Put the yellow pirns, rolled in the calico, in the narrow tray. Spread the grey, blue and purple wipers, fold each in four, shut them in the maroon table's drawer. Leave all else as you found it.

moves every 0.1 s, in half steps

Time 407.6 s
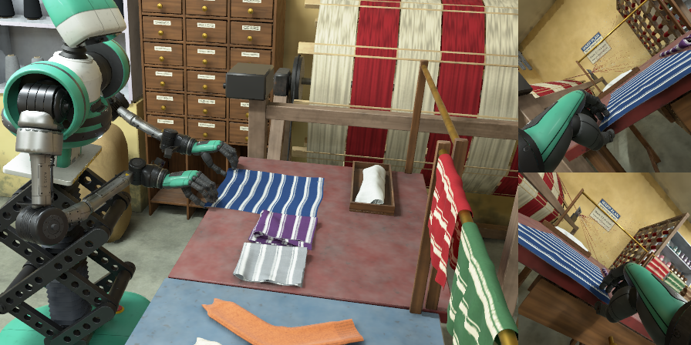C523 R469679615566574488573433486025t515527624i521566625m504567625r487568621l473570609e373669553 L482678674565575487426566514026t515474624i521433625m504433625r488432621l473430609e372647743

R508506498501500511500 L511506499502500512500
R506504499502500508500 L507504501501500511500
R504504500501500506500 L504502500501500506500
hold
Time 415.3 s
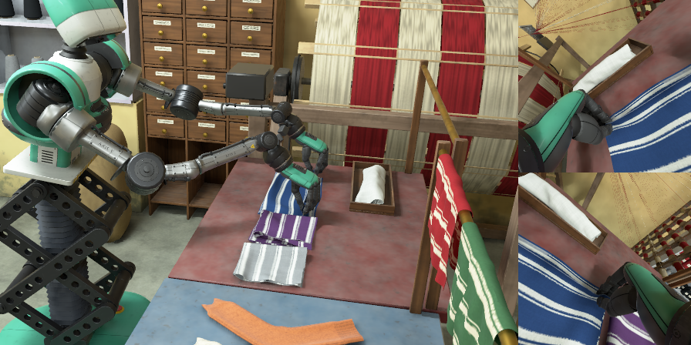C523 R539675600509600498598491482000t514537624i522550625m504548625r487547622l472549610e434639568 L552672658509600498402509519000t515463624i520452625m504454625r488453622l472451610e445629696

hold
hold
hold
R501498497t502514495i498490496r500501500 Lt502486495
Rt502511497i499494498m500499499r500503500l500502500 L503498501t501490497i500504498m500500499r500497500l500498500
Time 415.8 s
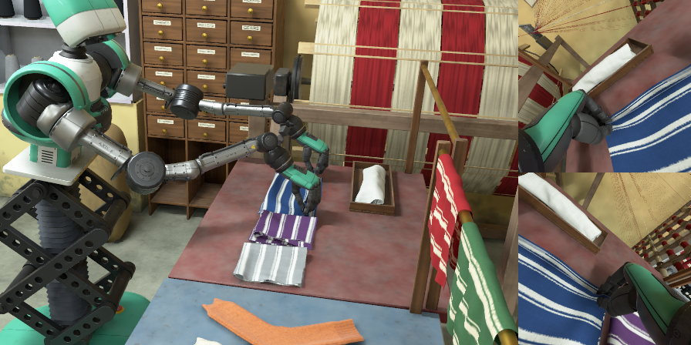C523 R539675600509600498598491482000t514537624i522550625m504548625r487547622l472549610e434639568 L552673658509600498402509519000t515463624i520452625m504454625r488453622l472451610e445629696

R504498498t501501499i500505500m500508500r500510500l501507500 Lt500499499i501491501m500490500r500494499l499488501
R504498498t501502500i500505500m500507500r500507500 L504498500t500498500i501494500m500492500r500493500l500494500
Rt501496500i499510500m500512500r501508500l500509500 L502498499t500504500i500489500m501488500r500489500l500490500
R503496501t501500500i500511500m500503500r500503500l500505500 L504496498t500502501m500495501r500494501l501497499
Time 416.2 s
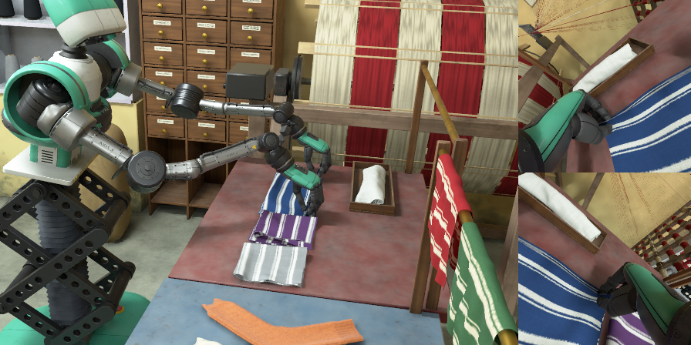C523 R540675600509600498598491482003t515537624i521553626m504556625r488555621l473556610e435639569 L553672658509600498402509519003t515463624i521446625m504445625r488445621l472443610e446628695

Rt500494500i500512498m500506500r500508500l500508500 Lt500507500i500490500m500492500r500492500l500492499
R503496501t500499500i500503499m500500501r500503500l500503500 L504498498t500503500i500497500m500497500r500496500l501496500
R503498501t500494500i500504500m500506500r500508500l500507500 Lt500507500i500494500m500493500r500492500l500492500
R503498501t500497500i500501500m500503500r500503500l500504500 L502498499t500503500i500498500m500498500r500497500l500497500
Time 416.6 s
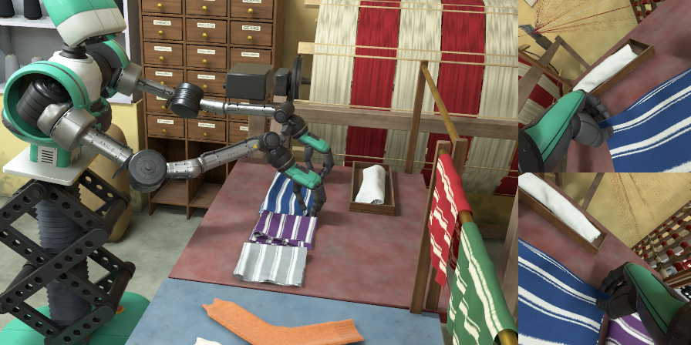C523 R541674600509600498598491482014t515533624i521562625m504561626r488561621l473563610e435638569 L554672658509600498402509519016t515468624i521438625m504438625r488438622l472435609e446627694

R502498499t500492500i500507500m500508500r500508500l500508500 L503498501t500507500i500493500m500493500r500493500l500493500
R502498499t500493500i500507500m500507500r500507500l500507500 L504496500t500506500i500494500m500494500r500494500l500494500
Rt500494500m500506500 L502496499
hold
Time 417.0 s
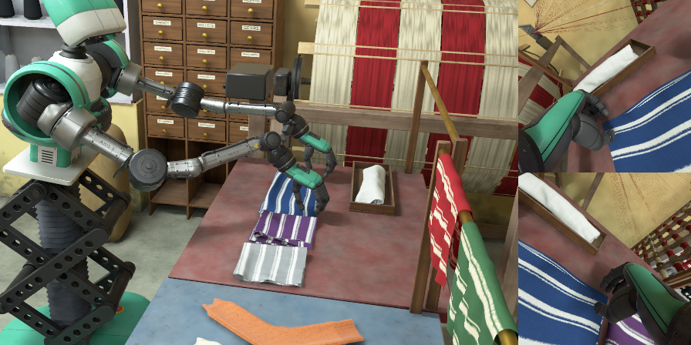C523 R541674599509600498598491482030t515525624i521570625m504569625r488570621l473572610e435637569 L554672658509600498402509519030t515475624i521430625m504430625r488430622l472428609e447626693

hold
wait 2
R500496500t500496500i500504500m500504500r500504500l500505500 L500496500t500505500i500496500m500496500r500496500l500496500
R503492501500498500500 L502492499
R504484503500496500500t500496500 L504484498500504500500
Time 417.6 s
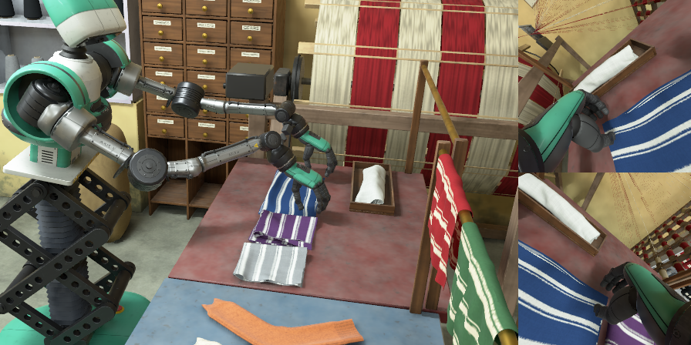C523 R541674600509600498598491482037t515521624i521573625m504573625r488574622l473576610e436637569 L554671658509600498402509519038t515479624i521427625m504427625r488426622l472424609e447626693

R504478503500494500500 L504478498500506500500
R501470506500490500500 L503472501500512500500
R498466510501484502500 L501468502499518498500
R493468517501476502500 L496466502498524496500
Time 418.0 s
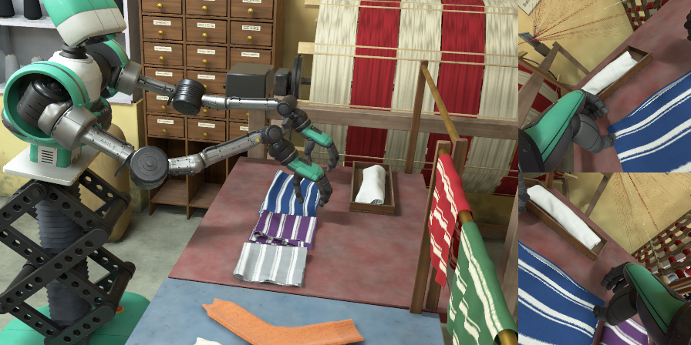C523 R542668601509600499599491489040t515519624i521574625m504574625r488575622l473577610e437635569 L555666658509600498404509527040t515481624i521426625m504426625r488425622l472423609e448624693

R487470523501472502500 L494468501498526496500
R485474524498472501500 L492474502499526498500
R488478520498476501500 L492478502499524498500
R491484514501482502500 L492486502499518498500
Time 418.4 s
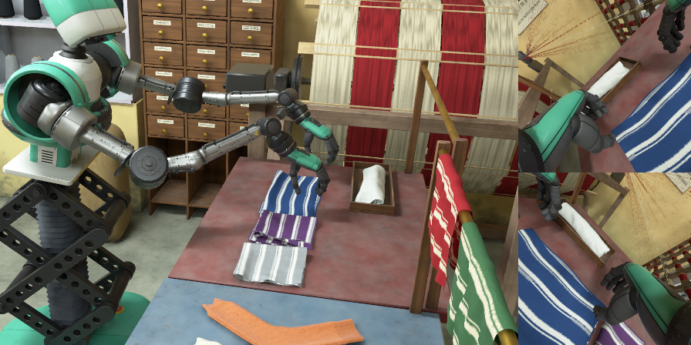C523 R539663605508600500599492508040t515519624i521574625m504574625r488575622l473577610e437635567 L554661658510599495411511543040t515481624i521426625m504426625r488425622l472423609e448623696

R494490510501490502500 L496492502499510498500
R496494505 L498496501
R497498504500498500500 L499498498498502501500
hold
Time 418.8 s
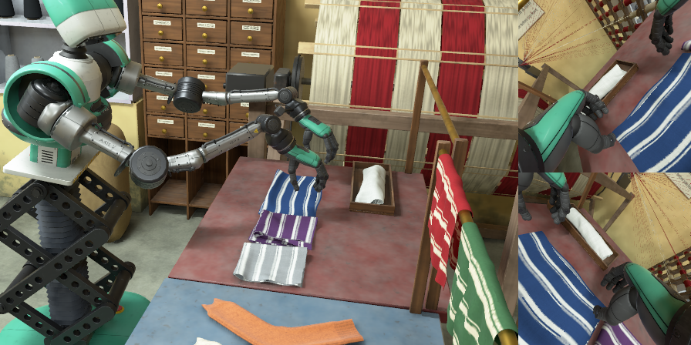C523 R539662607507600501599493513040t515519624i521574625m504574625r488575622l473577610e437635567 L553660658511599494413512547040t515481624i521426625m504426625r488425622l472423609e447623697

hold
hold
R495498503500498500500 L496498502500502500500
R489498506500494500500 L494496501500506500500
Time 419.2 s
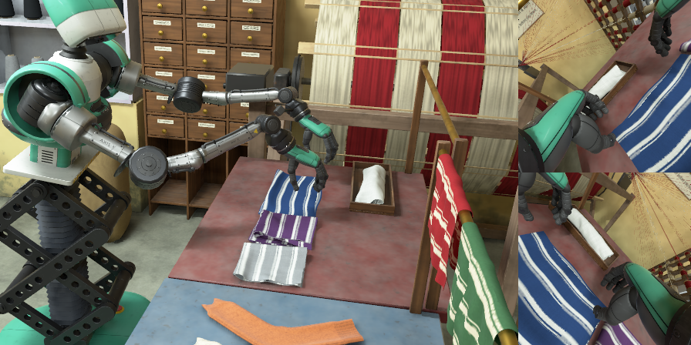C523 R538662607507600501599493514040t515519624i521574625m504574625r488575622l473577610e437635567 L553659658510599494413512548040t515481624i521426625m504426625r488425622l472423609e447623697

R480496513501486502500 L490494498500512500500
R471496522499480503500 L486490494500516500500
R463494529499476503500 L481488494500520500500
R460494531498472501500 L479488495500522500500
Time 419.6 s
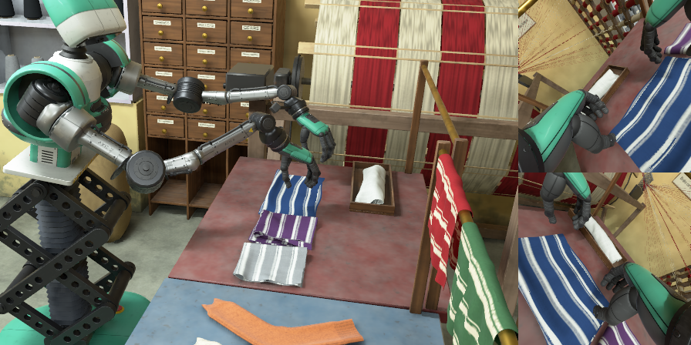C523 R532661612506600501596494528040t515519624i521574625m504574625r488575622l473577610e435637565 L550658657510599493420512558040t515481624i521426625m504426625r488425622l472423609e447624699

R456492533499470503500 L478486496500524500500
R456494533499470503500 L478486496500524500500
R461492530499474503500e494504489 L481488494500524500500
R466496525499478503500e497502490 L484490495498520501500
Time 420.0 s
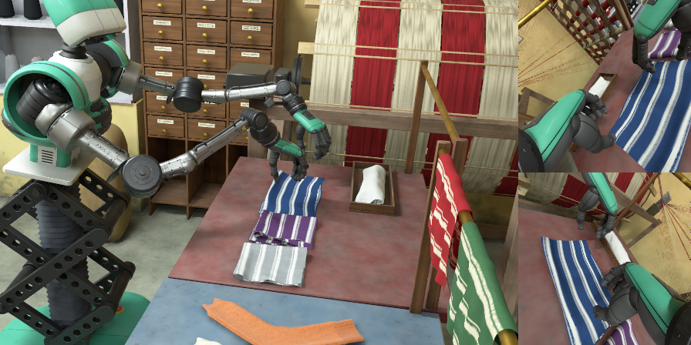C523 R524660618504600501589496546040t515519624i521574625m504574625r488575622l473577610e433639563 L546656656509599492431512571040t515481624i521426625m504426625r488425622l472423609e447624700

R475496518501484502500 L486492496498514501500
R484498513501488502500 L492494498500508500500
hold
hold
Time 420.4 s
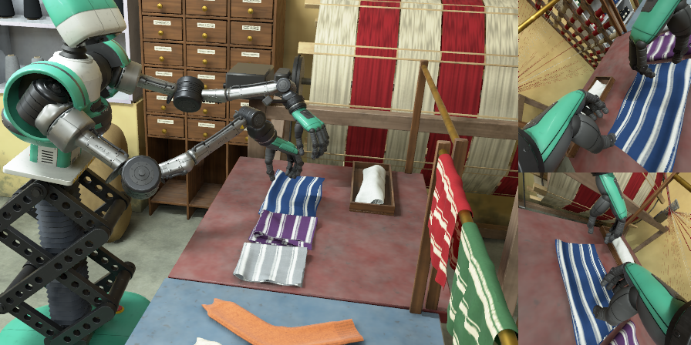C523 R521659620504600502585496552040t515519624i521574625m504574625r488575622l473577610e433640562 L544655656508599491434512574040t515481624i521426625m504426625r488425622l472423609e447624701

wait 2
B501499500
B506498500
B512495500
R502502499 B519493500
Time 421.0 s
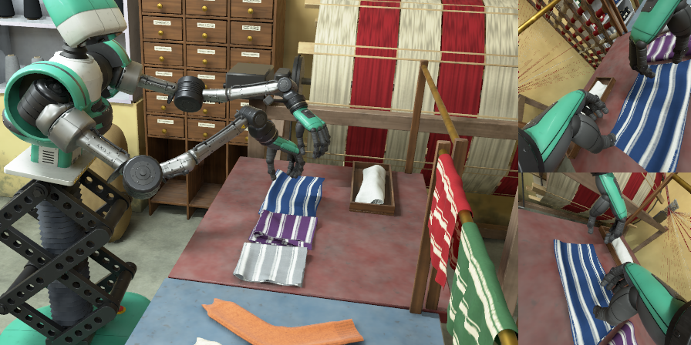C523 R523659619504600502585496552040t515519624i521574625m504574625r488575622l473577610e435639561 L546654655509599491434513574040t515481624i521426625m504426625r488425622l472423609e449623700

B524490500
B530489500
B533487500
B535486500
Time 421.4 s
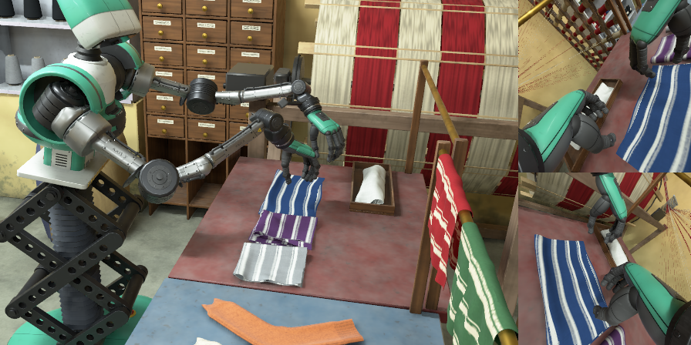C523 R534659614504600502585496552040t515519624i521574625m504574625r488575622l473577610e446640556 L558654650508599491434512574040t515481624i521426625m504426625r488425622l472423609e460623695

B535485500
B535486501
B533487501
B530488500
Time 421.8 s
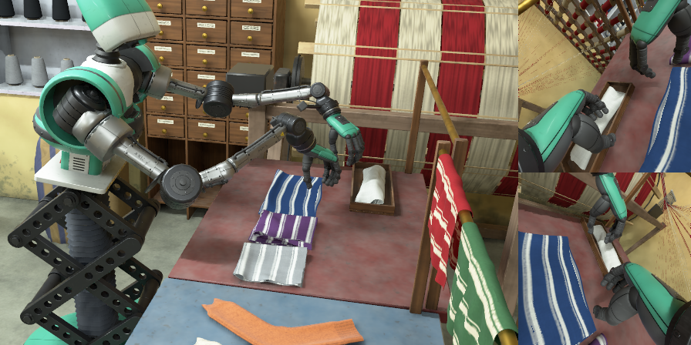C523 R548659608503600502585496552040t515519624i521574625m504574625r488575622l473577610e460640550 L572655644508599491434512574040t515481624i521426625m504426625r488425622l472423609e474623688

B526490500
B520492500
B513495500
B506497500
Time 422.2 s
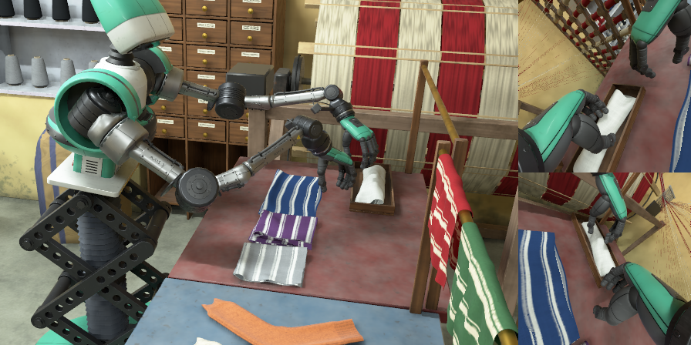C523 R557660604503600502585496552040t515519624i521574625m504574625r488575622l473577610e468640546 L580655640508599491434512574040t515481624i521426625m504426625r488425622l472423609e482623685

hold
hold
hold
hold
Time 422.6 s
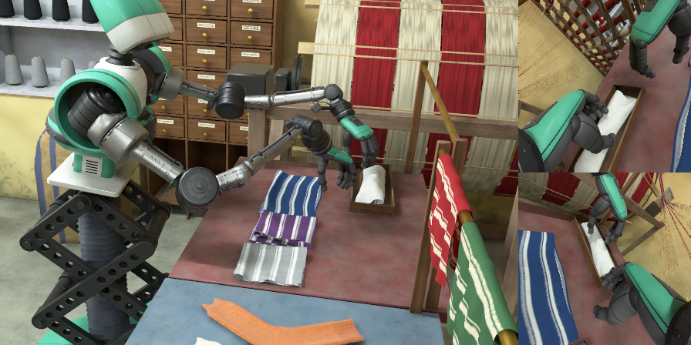C523 R556659604504600502585496552040t515519624i521574625m504574625r488575622l473577610e469640546 L580654640508599491434512574040t515481624i521426625m504426625r488425622l472423609e482623684

R497500506500498500500 L498500501500502500500
R490500515500494500500 L493500504500506500500
R481500528500488500500 L486500508500512500500
R472500542498484501500 L480502513500518500500
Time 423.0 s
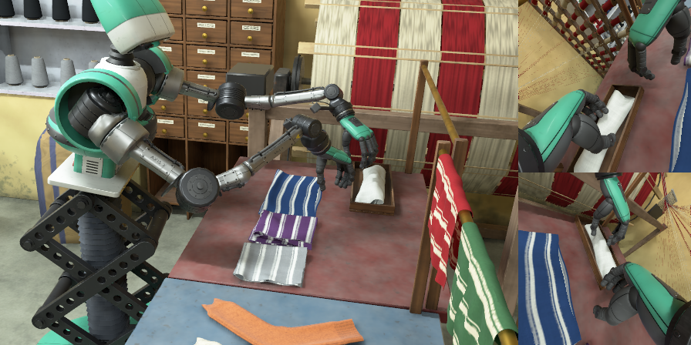C523 R555660607503600502583496555040t515519624i521574625m504574625r488575622l473577610e468640547 L579655640508599491437512577040t515481624i521426625m504426625r488425622l472423609e482624685

R464502556498478501500e505494504 L473504517500524500500
R456504567498474501500e506490503 L468506521500530500500
R453504573498472501500e506494511 L466506521501534502500
R448504577501470502500 L465506523501534502500
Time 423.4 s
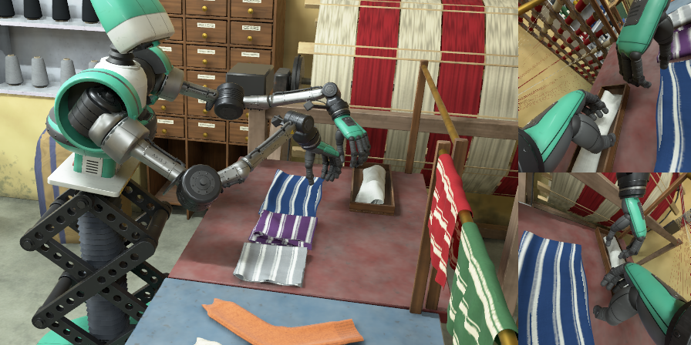C523 R546660620502600501572498569040t515519624i521574625m504574625r488575622l473577610e469639549 L573656644506599490454512588040t515481624i521426625m504426625r488425622l472423609e481625688

R450504577501468502500 L465506523501534502500
R449502579499468503500 L465506523501534502500
R448502577498470501500 L464506522499534503500
R450504577498470501500 L464508522499534503500
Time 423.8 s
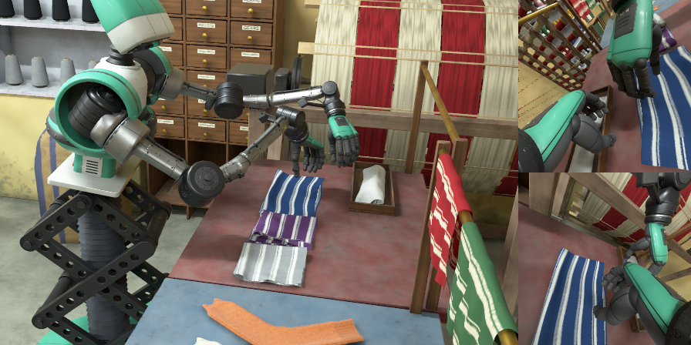C523 R536661635501600501556499583040t515519624i521574625m504574625r488575622l473577610e470639555 L566657649503599489476511596040t515481624i521426625m504426625r488425622l472423609e480625690

R452506576499470503500 L465512523501534502500
R458508574499472503500 L466516525501532502500
R467512570498474501500e506488542 L468522526499530503500
R477518562498476501500e512476532 L472526524498526501500
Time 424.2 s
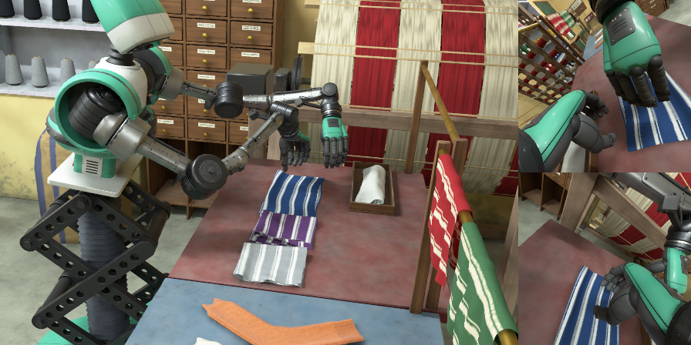C523 R528663650500600499538501592040t515519624i521574625m504574625r488575622l473577610e471638564 L559661654500599489498511599040t515481624i521426625m504426625r488425622l472423609e480625691

R488522554498480501500e517468527 L477526521498520501500
R495524546498482501500e514468526 L483526518500516500500
R501524540500486500500e512470530 L484528517500516500500
R504524537500488500500e507470530 L486526516500514500500
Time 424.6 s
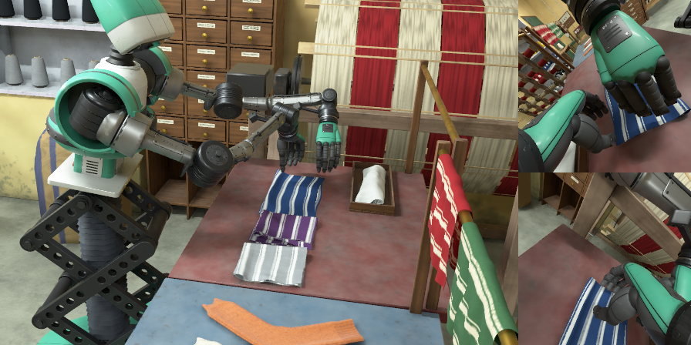C523 R526668660499600498525503597040t515519624i521574625m504574625r488575622l473577610e474632570 L555667658499599488511512599040t515481624i521426625m504426625r488425622l472423609e480626692

R504520529500490500500e506474528 L489522513498512501500
R502516524498490501500e503482528 L490516510499508503500
R501512515e503488519 L492512506501506502500
R503506510e503490510 L496506505500504500500
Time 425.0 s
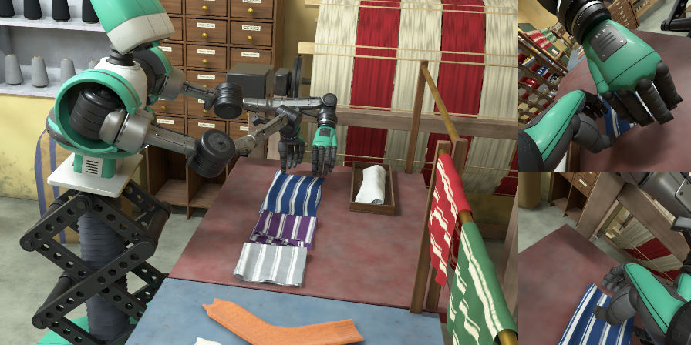C523 R527672665499600496519504598040t515519624i521574625m504574625r488575622l473577610e475627576 L553670660497599488518512598040t515481624i521426625m504426625r488425622l472423609e480626692

R500502504502498499500e501492502 L499502503
Re500498500
R499498498500500500500
hold
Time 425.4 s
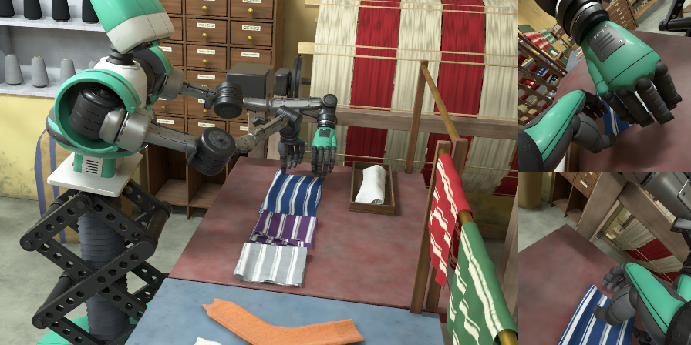C523 R527672666499600497518503598040t515519624i521574625m504574625r488575622l473577610e475626576 L553671660497599488518513597040t515481624i521426625m504426625r488425622l472423609e480625691

hold
R500500500 L498500501
R500502500e504494498 L498502501
R500506500e505492497 L498506501
R500510500e504492495 L500508500
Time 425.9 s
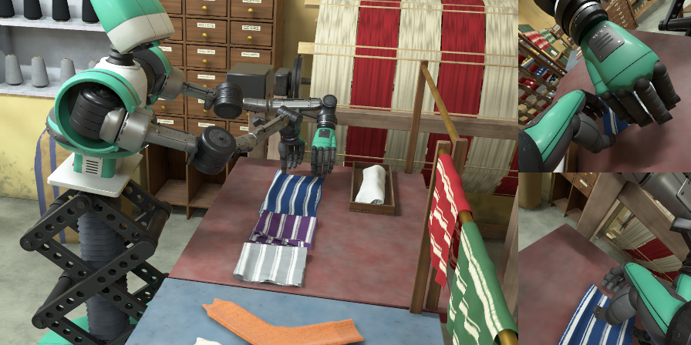C523 R527673666499600497518504598040t515519624i521574625m504574625r488575622l473577610e476625576 L553671661498599488518513597040t515481624i521426625m504426625r488425622l472423609e480625691

R498512501e502496499 L500510500
R501512502e502496499 L498510501
R501514502e500496500 L499512503
R498514501e500498500 L499514503
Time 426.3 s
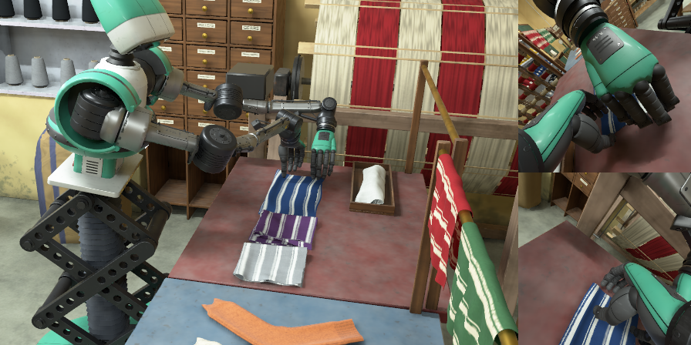C523 R527676666499600496519504598040t515519624i521574625m504574625r488575622l473577610e476624576 L552674661497599488518513597040t515481624i521426625m504426625r488425622l472423609e480626691

R498512501e500496500 L501510502
R500512500e502496499 L498510501
R500508500e504494498 L498506501
R500506500e504494498 L498508501
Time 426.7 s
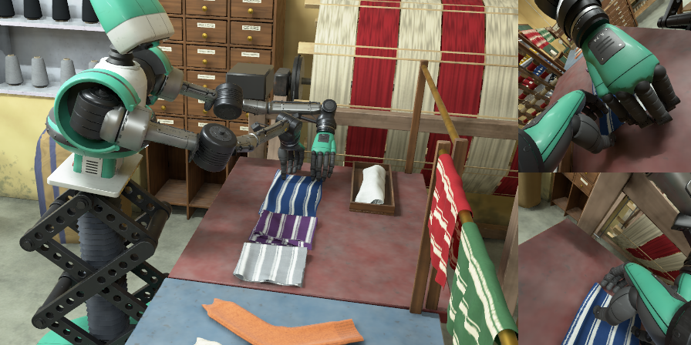C523 R527677666499600497519503598039t515519624i521574625m504574625r488575622l473577610e477623576 L553675661498599488519512597041t514481624i521426625m504426625r488425622l472423609e480626690

hold
Lt501500500
Rm500501500 Lt501500501
Ri500501501
Lt502500501
Rt500503500r500496500l500496500 L500508500500500500500t501498500m500501500r500502500l500502500
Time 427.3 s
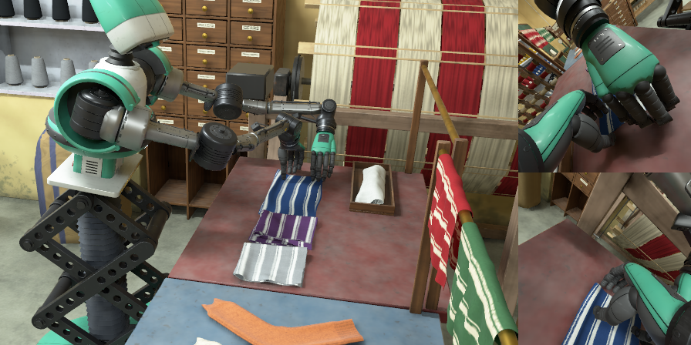C523 R527677666499600497519503598040t515519624i521573625m504575625r488575622l473577610e477623576 L553675661498599488519512598040t514481625i521426625m504426625r488425622l472423609e480626691

R500506496t501507499i500498500m500498500r500494500l500494500 L499508498503500501500t501493499i500503500m500502500
Rt501512498i500495499m500497500e502492492 L498508496t501489498i500505499m500503499r500504500l500504500
R501506493t501514497i500493498m500495499r500497500l500496500 L497508495498500501500t501485497i500507499m500504499
R500506491t500508499i500494499r500498500e504488491 L498506492t501490498r500504500l500504500
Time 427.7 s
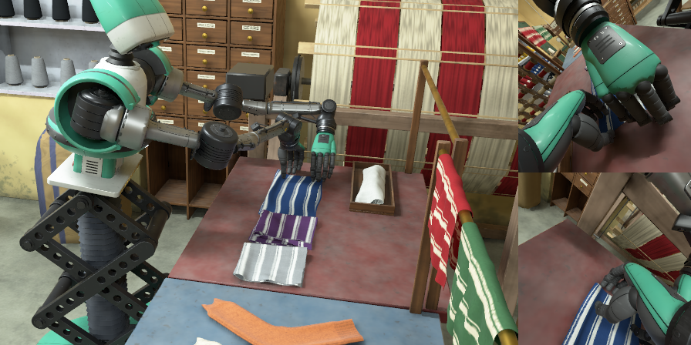C523 R527678666499600497518503598026t516530623i521571625m504572625r488569622l473571610e477622575 L552676661498599489518511598028t515472623i521430624m504429625r488429622l472427609e480627691

R499504489t500507498i500494499m500496499r500497500l500497500e504490491 L499504494496500500500t501492499i500505500m500504500r500505500l500505500
Rt500505499i500495500m500497500e502492492 L499502494496500500500t500497500i500502500
R499504494t500505499i500494499m500497500r500497500l500497500 L498502496496500502500t500494499i500504500m500504500r500504500l501504500
R499504494 L497502495496500502500t500495499i500504500m500504500r500504500l501504500
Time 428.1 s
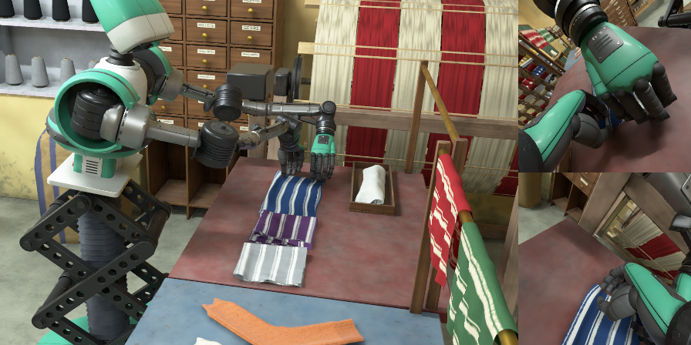C523 R526678665499600497519503598014t516537621i521565624m504567624r488566622l472568610e478620573 L552676660498599487518513597017t516465622i521435624m504433625r488434622l472432609e479627690

R500502491t500503500i500496500m500497500r500497500l500497500 L499502494494500501500t500494499
R500502491t500503500i500497500l500497500 L499502494i500504499m500503499r500503500l500503500
R500502491m500497500r500497500 L499500494t500496499i500504499m500503499r500503500l500503500
R498502492t500503499i500496499m500497500r500497500l500497500 Lt500496499r500503500l500503500
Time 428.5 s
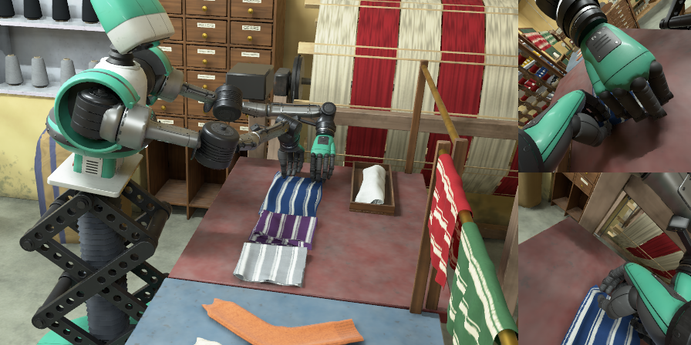C523 R526678664499600497519503598008t516540621i521562624m504565624r488563622l472565610e478621572 L552676658497599484518516597008t516461621i521439624m504437624r488438622l473436609e479627690

R499502494t500503499m500497500r500497500l500497500 L500500496m500502500
R499502494 L499502494m500502500r500502500l500502500
R499502494t500502500i500498500m500498500 L499502494t501497500i500503500
R499502494t500502500i500498500r500499500l500499500 L498500496r500502500l500502500
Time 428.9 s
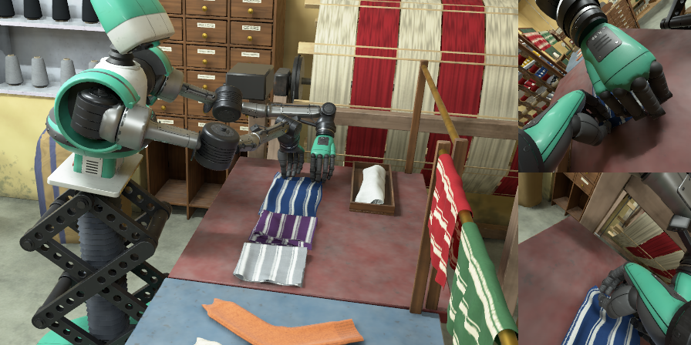C523 R526678662499600497518503598003t516543621i521559623m504562624r488560621l472562610e478621570 L552676657497599484518516597003t516458621i521441624m504439624r488441622l473439609e479628690

Rm500498500r500498500l500498500 L499500498m500501500
Rt500502500i500497500 Lt500497499i500503499m500502500r500502500l500502500
Rt500503500m500498500r500498500 L500502500t500496499i500504499m500503500r500502500l500502500
Rt500503499m500498500l500498500
Rt500504499i500496499m500497500r500498500
